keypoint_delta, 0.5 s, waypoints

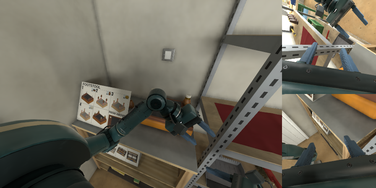R 243 458 127, -55 57 60, 74 0 68, 76. L 212 304 201, 77 58 -27, -58 81 8, 59. Base. Head 32 32. Camera 573, 0 53 85, 100 0 0

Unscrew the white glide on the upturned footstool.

R500500500 L500500500 B505587503
